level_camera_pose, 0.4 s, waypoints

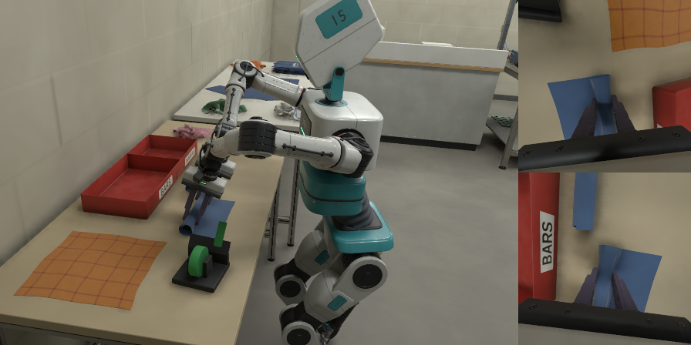R -159 739 1366, -30 95 4, 94 30 -15, 31. L -181 739 1228, -30 95 4, -94 -30 15, 31. Base. Camera 770, 2 42 91, 100 -5 0
R460685592470595504594530485031 L455685557470595504406470515031 B500500500

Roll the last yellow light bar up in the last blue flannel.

R460685592448585508584552487028 L454685557449585508416448514028
